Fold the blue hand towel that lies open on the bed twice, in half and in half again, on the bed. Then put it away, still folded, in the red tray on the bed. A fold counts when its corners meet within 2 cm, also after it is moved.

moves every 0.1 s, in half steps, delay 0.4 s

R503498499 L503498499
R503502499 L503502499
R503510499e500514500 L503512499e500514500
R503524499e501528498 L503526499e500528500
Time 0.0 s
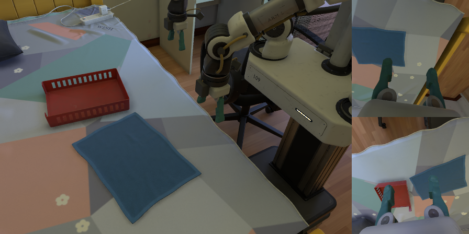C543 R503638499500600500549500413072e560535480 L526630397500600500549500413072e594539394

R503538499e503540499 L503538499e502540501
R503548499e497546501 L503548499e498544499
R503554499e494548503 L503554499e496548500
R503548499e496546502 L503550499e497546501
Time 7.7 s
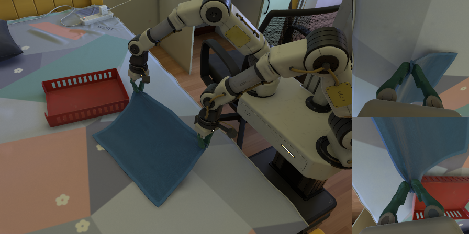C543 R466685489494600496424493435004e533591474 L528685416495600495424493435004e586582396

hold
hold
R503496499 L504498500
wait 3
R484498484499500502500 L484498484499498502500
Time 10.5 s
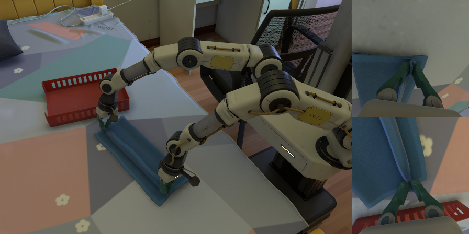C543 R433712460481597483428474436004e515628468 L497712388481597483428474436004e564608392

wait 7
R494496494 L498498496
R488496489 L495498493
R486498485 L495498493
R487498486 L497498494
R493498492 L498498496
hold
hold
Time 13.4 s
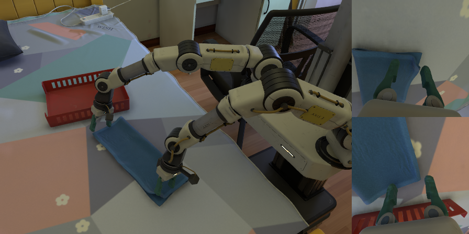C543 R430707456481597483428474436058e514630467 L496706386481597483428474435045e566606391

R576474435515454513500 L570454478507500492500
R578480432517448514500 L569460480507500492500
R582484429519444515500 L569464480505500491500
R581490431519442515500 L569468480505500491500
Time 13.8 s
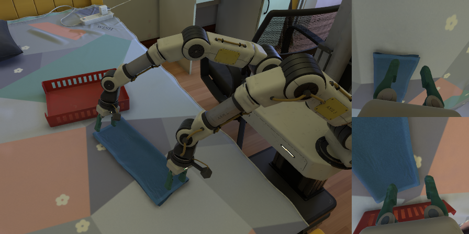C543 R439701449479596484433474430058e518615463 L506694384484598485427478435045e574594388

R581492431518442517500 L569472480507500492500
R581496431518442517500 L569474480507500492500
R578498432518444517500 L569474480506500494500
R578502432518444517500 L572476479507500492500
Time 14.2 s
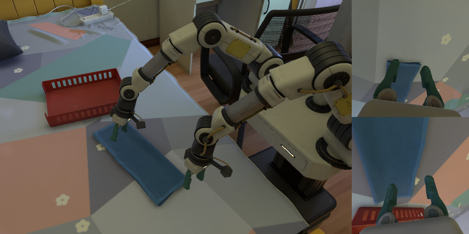C543 R455698435474596487466478409058e527600457 L520686379488599489426484434045e584585384

R578504432518444517500 L575478478507500492500
R577508433519444515500 L577478477507500492500
R575512437519446515500 L583476476507500492500
R570514441516450516500 L587478476507500492500
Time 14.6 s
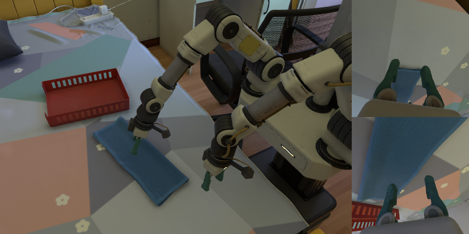C543 R470697421467594487507489401058e536592450 L533681375492599493426489434045e595578383

R567520444514452515500 L594480473505500491500
R562524448514456512500 L593482475504500493500
R556534451511470509500 L574490480
R549542459 L547496490
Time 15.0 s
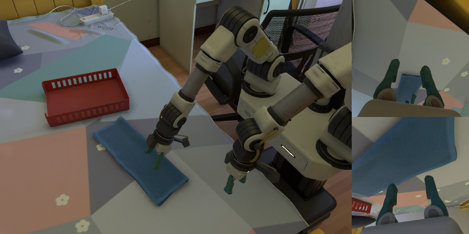C543 R486699408462591485545504411058e545589440 L549677370497600497426496433045e606573385

R536548470 L522500494
R522548482499500502500
R511542493
R505530499
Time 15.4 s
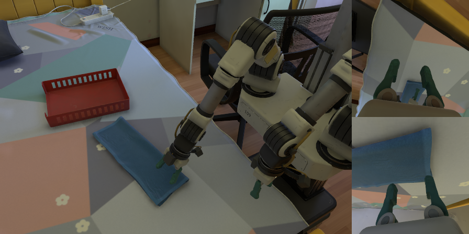C543 R499707396459590483566516426058e557594426 L566674366499600500425499433045e619570391

R502514501
hold
hold
hold
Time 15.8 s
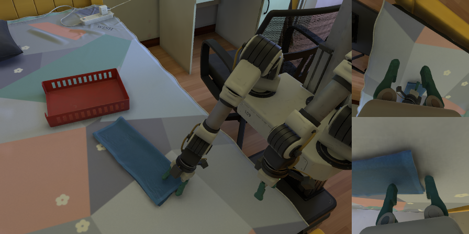C543 R502715394459589483565516426058e558600420 L566674365500600500425500433045e619570391

hold
R502506501503500499460
R502504501503500499460
R501504503502500501460
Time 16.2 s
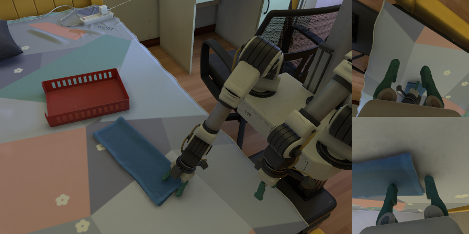C543 R502715394459589482565515426057e558601420 L566674365500600500425500433045e619570391

R497502505502500501460
R495502504502500501469
hold
hold
R502502501
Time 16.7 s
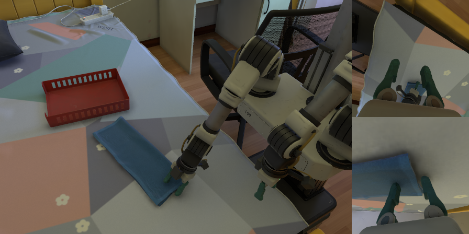C543 R502715394459590482566515426031e557601420 L567674365500600500426500433045e619570391

hold
R502502501
hold
hold
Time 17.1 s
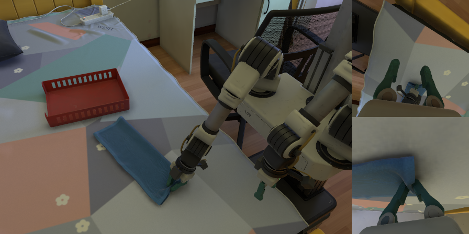C543 R501716394459590483566516426004e557601420 L566674365500600500425500433045e619570391

R502504501
hold
hold
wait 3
R498482508497500498500
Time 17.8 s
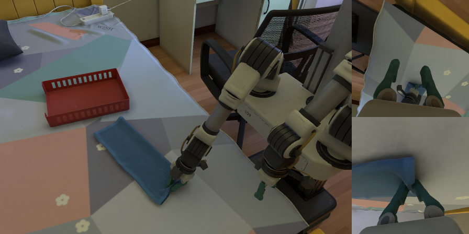C543 R501716394459590483566516426004e558602419 L566674365500600500425500433045e619570391

R492460514495500497500
R483438522494500494500
R475428527492500493500
R468422537492500491500
R461422544492500491500
R453424554491500492500
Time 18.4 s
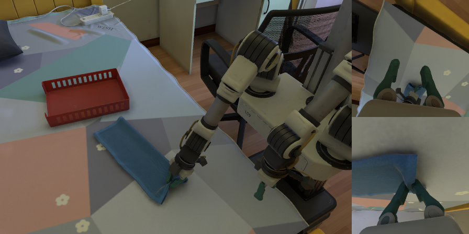C543 R500711396460590481566514426004e556598423 L566674365500600500425500433045e619570391

R447430560491500492500
R441438568489498491500
R437448570489498491500
R433462572489500491500
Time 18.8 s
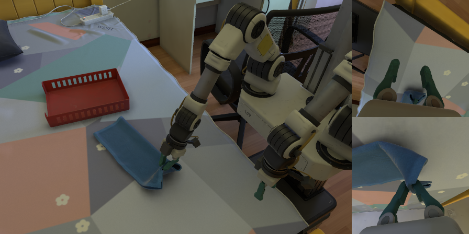C543 R494696403465591476566506425004e549587441 L566674365500600500425500433045e619570391

R432472574491500492500
R430486578491500492500
R431496580489500491500
R433510577489500491500
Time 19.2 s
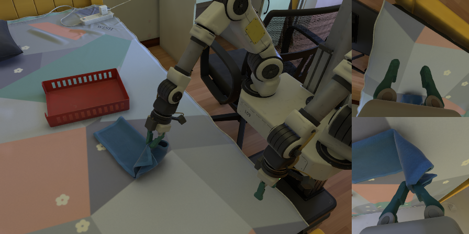C543 R482685416470591470567498426004e542583464 L566674365500600500425500433045e619570391

R434520575491500492500
R435534573491500492500
R439544571491502492500
R443554567491502492500
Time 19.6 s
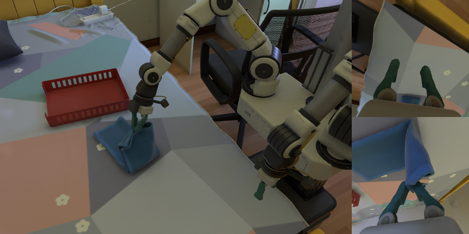C543 R468683432476590464566488426004e536588480 L566674365500600500425500433045e619570391

R446560562492502493500
R454562552
R461564544498500499500
R471558534
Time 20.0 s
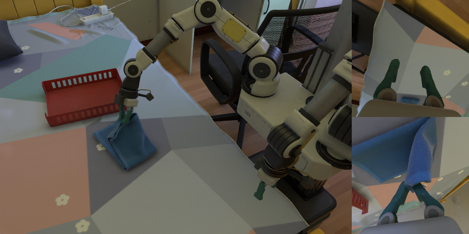C543 R455690447481589458565479427004e528601491 L566674365500600500425500433045e619570391

R478552527
R486540517
R490528510
R494514506
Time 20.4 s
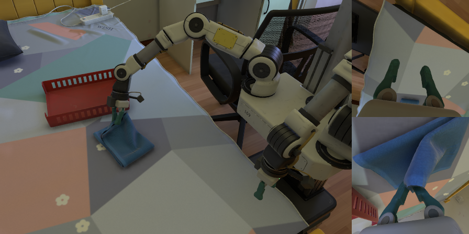C543 R445703457484588455565475428004e521617496 L566674365500600500425500433045e619570391

R499504502
hold
hold
hold
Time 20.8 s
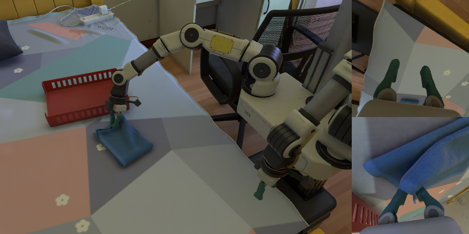C543 R442711461484588455565475428004e519627495 L566674365500600500425500433045e619570391

R495498504
R492498509
hold
R499496502
hold
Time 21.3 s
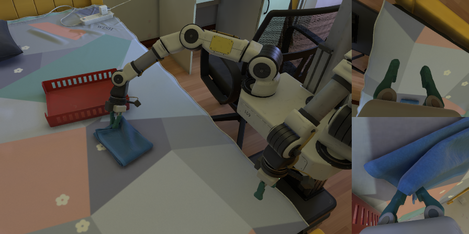C543 R442712461483588455565475428004e519628495 L566674365500600500425500433045e619570391

hold
R502498501
hold
hold
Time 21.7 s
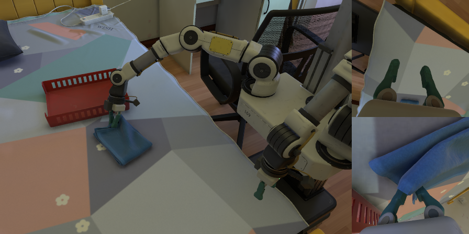C543 R441712462483588455565475428004e518629495 L566674365500600500425500433045e619570391

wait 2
R503498499500500500540
R501496498500500500540
R500494500500500500540
R500494500500500500540
R502494501500500500540
R496492507502500501540
R490488513504500500533
R486482517
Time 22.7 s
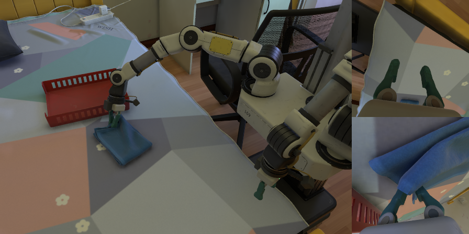C543 R441712462484588455565475428004e518629495 L566674365500600500425500433045e619570391

R486476517504498500500
R492468509507498500500
R501460498507500500500
R512462486506500501500
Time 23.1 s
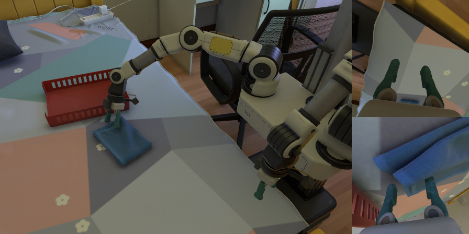C543 R439710464484589456565476427069e518629494 L566674365500600500425500433045e619570391

R517470482504500500500
R512482486
hold
hold
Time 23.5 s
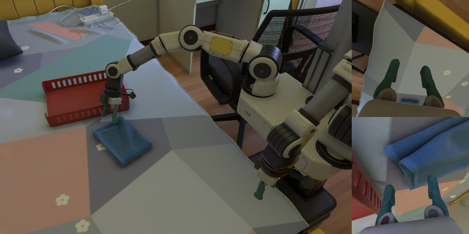C543 R438705466484590460565479427069e518626493 L566674365500600500425500433045e619570391

R503498499
hold
hold
R512496502506498506460
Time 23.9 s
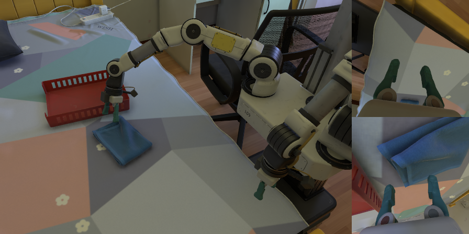C543 R440701463484591461565480427069e519621492 L566674365500600500425500433045e619570391

R524496502512498511460
R537496503517500514460
R542500503519500515500
R537508503514500512465
R530518503508500509500
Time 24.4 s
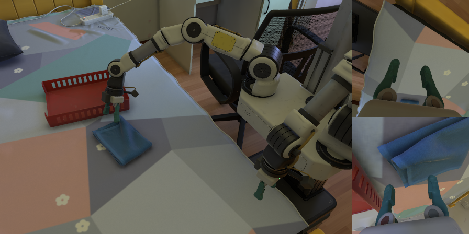C543 R441701464482591463566483427069e520620493 L566674365500600500425500433045e619570391

R521530507
R516538509502500501500
R515540511
R513536510
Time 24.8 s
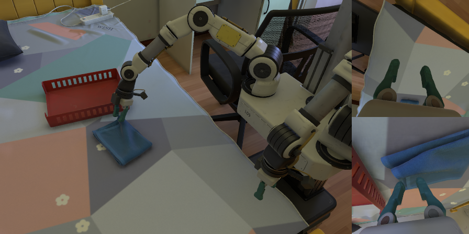C543 R448702464473593473567498426024e524609493 L566674365500600500425500433045e619570391

R509526508
R505520503
hold
R503498499
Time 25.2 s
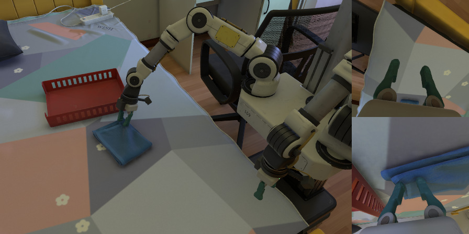C543 R451710466472593474567499425024e523610493 L566674365500600500425500433045e619570391

R500480500
R494466499498500496500
R480454495492500493500
R468454491488500489500
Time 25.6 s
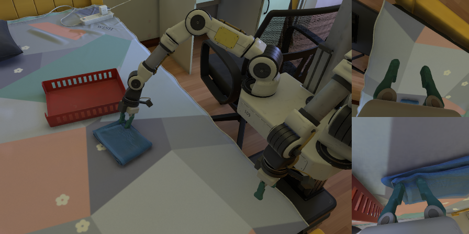C543 R452713467472593474567499425024e523613494 L566674365500600500425500433045e619570391

R459464488485500487500
R460478489486500488500
R476490493491500492500
R491494495
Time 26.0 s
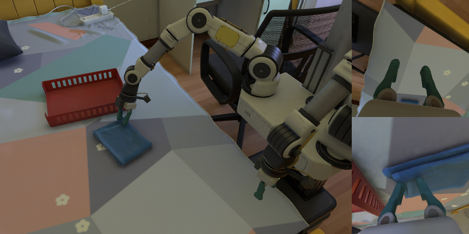C543 R449707466475593471567495426024e523611495 L566674365500600500425500433045e619570391

hold
hold
R502498501
R498502499500500500540
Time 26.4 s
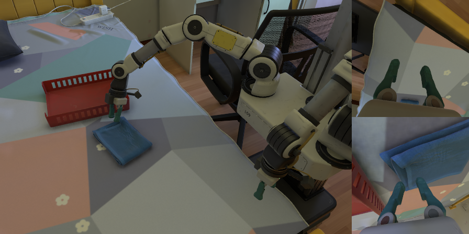C543 R443703464482592464566484426024e520618494 L566674365500600500425500433045e619570391

R491510495498500499540
R488522493497500498540
R490534494497500498540
R493538496497500498540
R497538498498500499526
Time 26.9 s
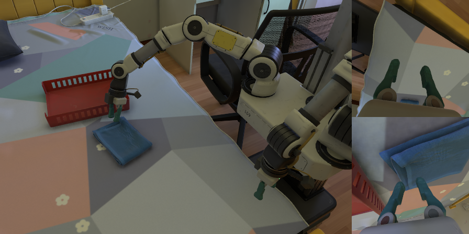C543 R442704464482591464566483426024e520620493 L566674365500600500425500433045e619570391

R501534498
R501526498
R501516498
hold
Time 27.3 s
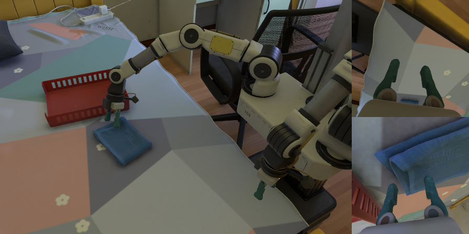C543 R440710463484591462565481427064e518626492 L566674365500600500425500433045e619570391

hold
hold
hold
R500506500498500499460
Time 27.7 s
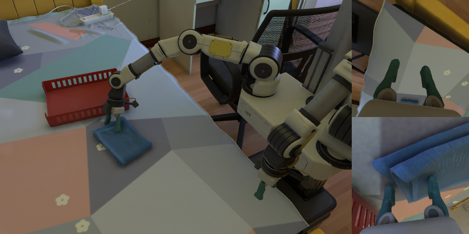C543 R440715463484591461565481427068e517631491 L567674365500600500425500433045e619570391

R500504500498500499460
R501504498498500499460
hold
R506504494497498498460
R504502498498500499490
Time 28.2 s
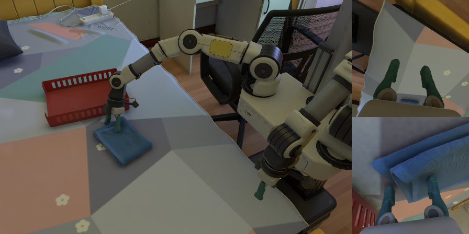C543 R440715463483591462565481427068e517630491 L567674365500600500425500433045e619570391

R500502504500500500491
R501502503500500500491
R502504501500500500490
R503504499502500501490
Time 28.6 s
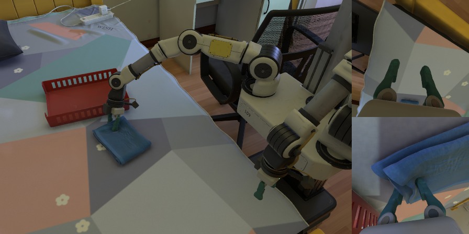C543 R440715462484591461565480427018e517631491 L566674365500600500426500433045e619570391

R502504501502500501490
R500502504502500501494
R501504503500500500493
R501504503502500501493
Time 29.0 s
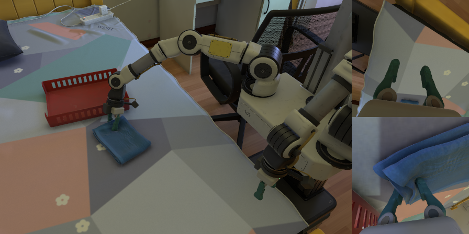C543 R440715463484591461565480427013e517631491 L566674365500600500425500433045e619570391

R501504503502500501493
R500504504502500501495
R500504504502500501495
R500504504502500501495
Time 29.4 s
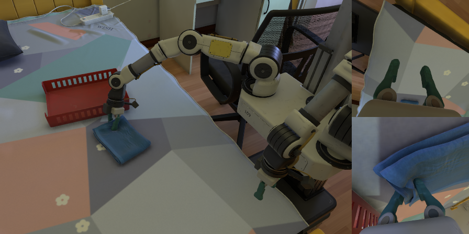C543 R440715463484591461565480427014e517631491 L566674365500600500425500433045e619570391

hold
hold
R500504504502500501495
R500504504502500501495
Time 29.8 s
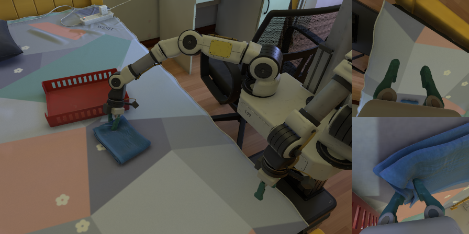C543 R440715462484591461565480427010e517631491 L566674365500600500425500433045e619570391

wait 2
R501486503
R501466503
R502446501502500501500
R504430498
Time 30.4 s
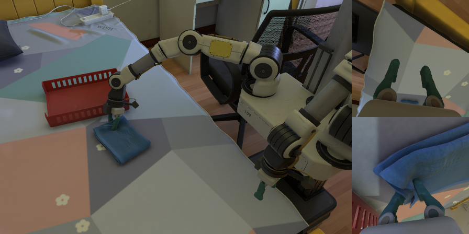C543 R440715462484591461565480427009e517631491 L566674365500600500425500433045e619570391

R504418498500504500500
R504412498500508500500
R503416499500520500500
R500424500500530500500
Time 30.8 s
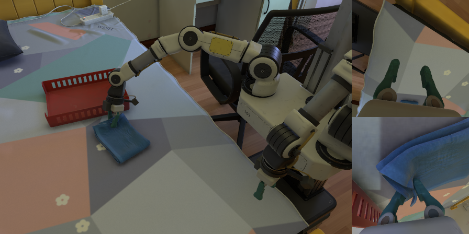C543 R440710463484591462565481427008e518626492 L566674365500600500425500433045e619570391

R499430502498536499500
R499432502498538499500
R498434503499540502500
R495434504500540504500
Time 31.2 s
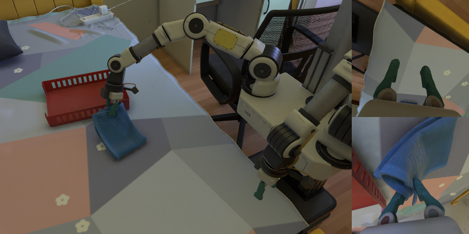C543 R440694462481591464560482422008e521614492 L566674365500600500425500433045e619570391

R493434505499538506500
R492434507499538506500
R488434509499538506500
R486436513500538504500
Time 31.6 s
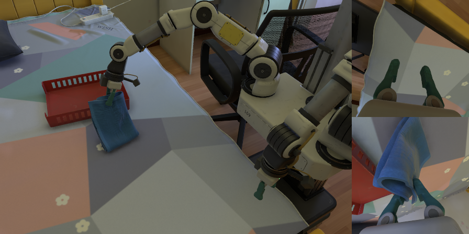C543 R440680463472591469538481410008e526602489 L566674365500600500425500433045e619570391

R482440515497538505500
R481442517494538506500
R477448519490538506500
R475452523487536506500
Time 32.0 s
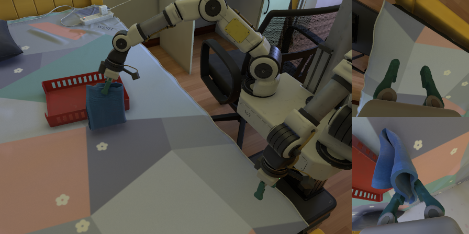C543 R437666465460589479511481402008e532592483 L566674365500600500425500433045e619570391

R470458524486536508500
R468462528485536510500
R464470530487534511500
R463476532486534513500
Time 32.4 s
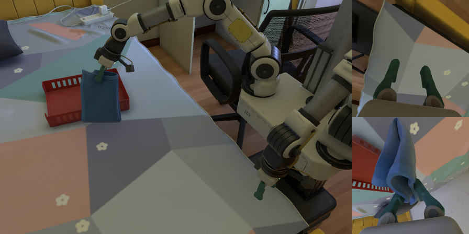C543 R433655468452586486486476404008e534590480 L566674365500600500425500433045e619570391

R461482533486534513500
R461488533486534513500
R461492533487534515500
R461496533488534516500
